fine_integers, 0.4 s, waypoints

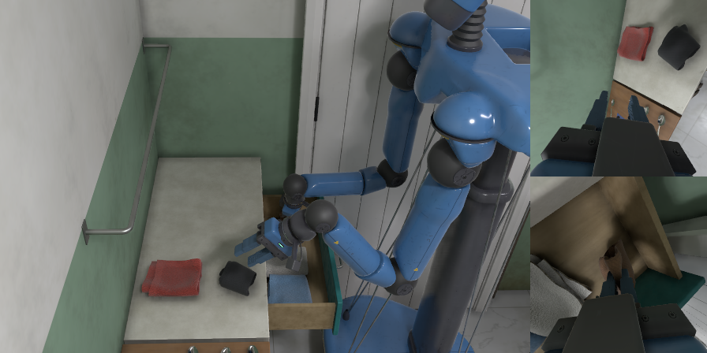R 368 -252 711, -5 -39 -92, -41 -83 37, 12. L 534 227 1019, 76 -9 -64, -64 0 -77, 39. Base. Camera 543 1187 2014, -4 -79 -62, -100 4 2
36769,-25170,71073,26787,-5834,487,1156,53425,22650,101946,-16920,17595,-8835,3875,0,0,0

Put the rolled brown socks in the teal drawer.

42421,-27461,73251,27414,496,3074,973,53410,22641,101943,-16922,17596,-8832,3875,-3,-2,-4
